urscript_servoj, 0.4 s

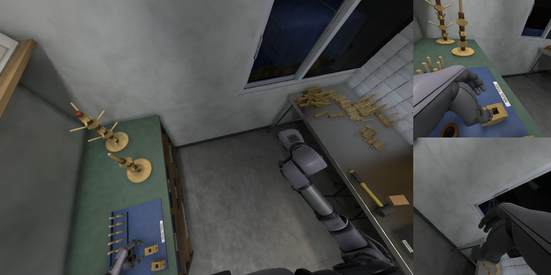R joints -20 40 130 0 -65 20, 418 -435 370, 19 -39 -90, 98 6 18, 43, tips 15 18 124, 23 76 125, 5 76 125, -11 40 66, -27 38 59. L joints -48 43 80 146 -36 -76, 85 365 81, 1 -64 -77, -100 -5 3, 43, tips 15 -18 124, 23 -76 125, 5 -75 125, -11 -40 66, -27 -38 59. Torso joints 742. Base. Camera 221 -13 985, 43 -9 -90, -21 -98 0
servoj([-0.3470, 0.7027, 2.2691, 0.0058, -1.1371, 0.3529]) # right
rq_move(140) # right
set_thumb([0.015, 0.018, 0.124]) # right
set_index([0.023, 0.076, 0.125]) # right
set_middle([0.005, 0.076, 0.125]) # right
set_ring([-0.011, 0.040, 0.066]) # right
set_little([-0.027, 0.038, 0.059]) # right
servoj([-0.8408, 0.7427, 1.4044, 2.5472, -0.6346, -1.3316]) # left
rq_move(141) # left
set_thumb([0.015, -0.018, 0.124]) # left
set_index([0.023, -0.076, 0.125]) # left
set_middle([0.005, -0.075, 0.125]) # left
set_ring([-0.011, -0.040, 0.066]) # left
set_little([-0.027, -0.038, 0.059]) # left
set_torso([0.742])
set_base([0.000, 0.000, 0.0000])

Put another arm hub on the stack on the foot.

set_ring([-0.011, 0.041, 0.065]) # right
servoj([-0.8090, 0.7351, 1.2529, 2.6326, -0.7785, -1.4436]) # left
set_ring([-0.012, -0.040, 0.065]) # left
set_base([0.000, 0.000, 0.0002])
